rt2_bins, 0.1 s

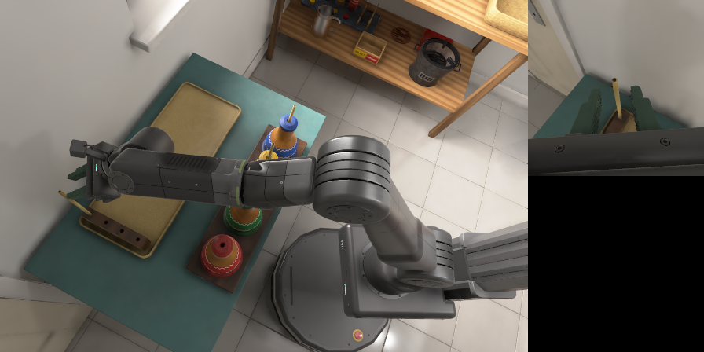R 845 -123 281, 79 12 -61, 17 -99 3, 32. Base. Camera 524 130 991, -11 -39 -91, -99 -1 13

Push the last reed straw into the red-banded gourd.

0 133 129 122 128 128 128 180 128 128 128
